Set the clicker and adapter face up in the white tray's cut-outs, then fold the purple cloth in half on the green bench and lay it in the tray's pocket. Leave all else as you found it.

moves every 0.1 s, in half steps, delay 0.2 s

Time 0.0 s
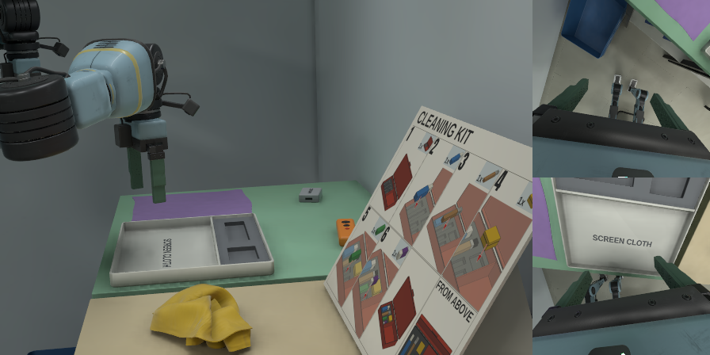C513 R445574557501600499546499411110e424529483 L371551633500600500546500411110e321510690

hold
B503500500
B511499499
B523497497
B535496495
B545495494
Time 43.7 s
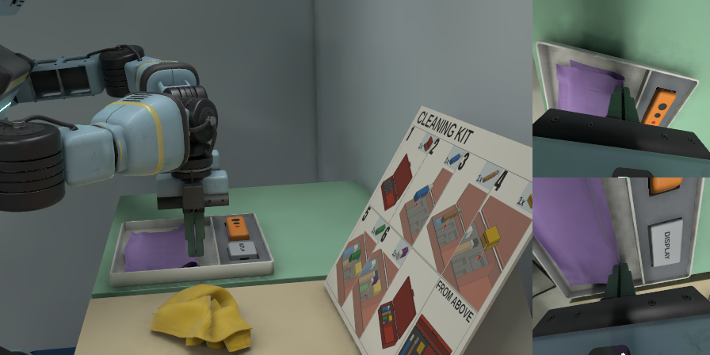C513 R467595535499600500599501512002e423542472 L460595584500600500599500513002e419528649

R504502500
hold
hold
R500500500500500500512 L500500500500500500512
hold
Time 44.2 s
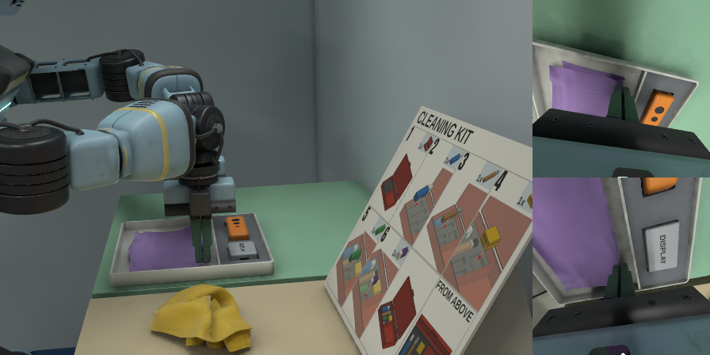C513 R469597536500600500599500512002e424543473 L462597584500600500599500513002e419530647

hold
hold
R498500500500500500508 L500498500500500500508
R496498500 L498496500
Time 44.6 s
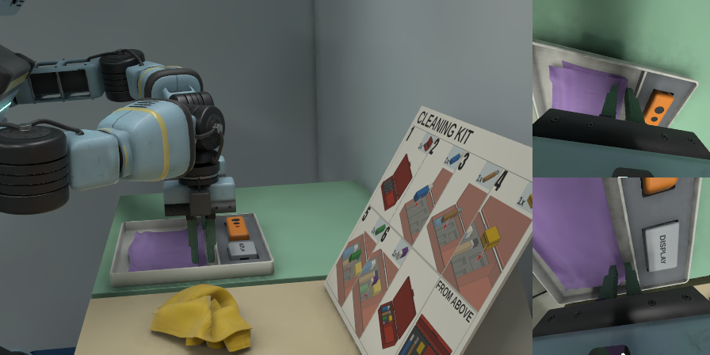C513 R469597536500600500599500512014e424543473 L462597584500600500599500513014e419530647

R494494500500500500506 L494494498500500500506
R492488500 L492488498
R492478498 L492478500
R496458498 L494458500
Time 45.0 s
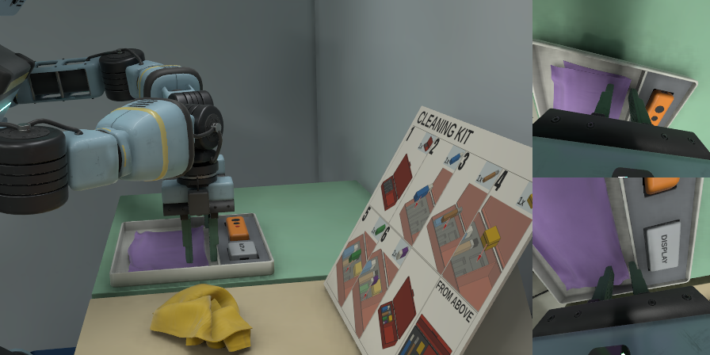C513 R468596536500600500599500512028e423543473 L461597584500600500599500513028e419529648

R498438496 L496440504e496462508
R495426482 L491426518e495452522
R491422464500500500532 L483422531500500500532e491450540
R488430450 L475430545
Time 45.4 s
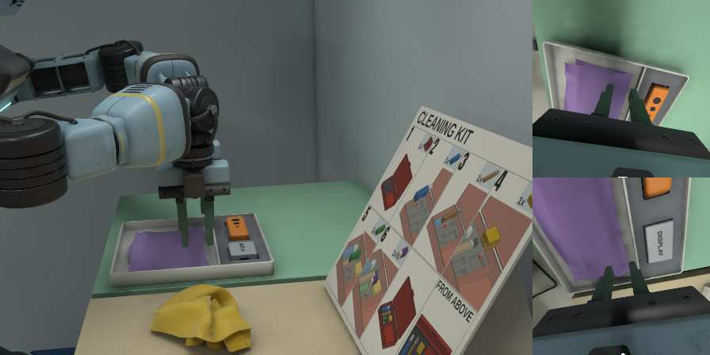C513 R467586535500600500599500512028e422538471 L460586585500600500599500513028e419521651

R484442441 L468442555
R486452446 L472450551
R487462456 L477464541
R491474468 L485474528
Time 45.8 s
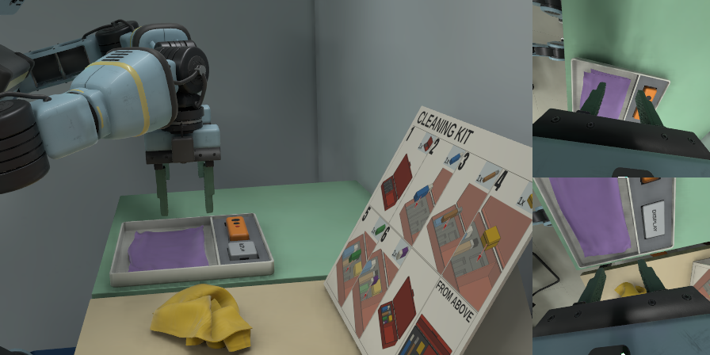C513 R464573525500600501599500512060e417534466 L455573593501600500599500513060e417514660

R495484478 L489484518
R498492490 L496492510
L500498504
hold
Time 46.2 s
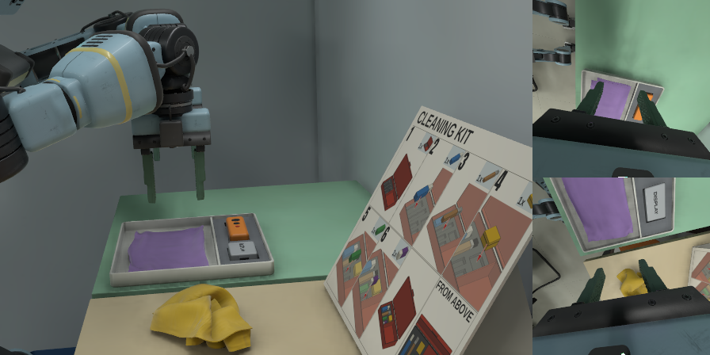C513 R462566518500600501599500512060e413533462 L451566600500600500599500513060e414511668

hold
hold
hold
hold
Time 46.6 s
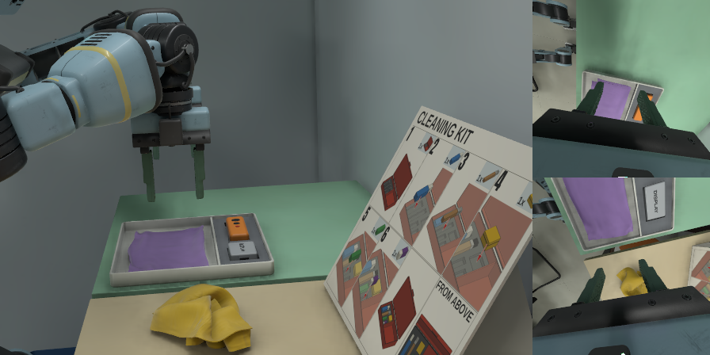C513 R462566518500600500599500512060e413532462 L451566601500600500599500513060e414511668

hold
hold
hold
hold
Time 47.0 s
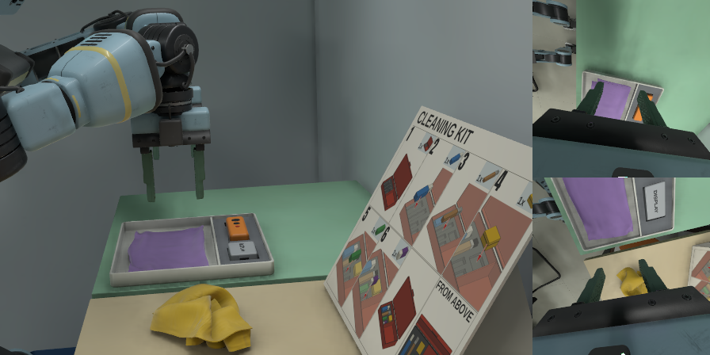C513 R462566518500600500599500512060e413532462 L451566601500600500599500513060e414511668

done
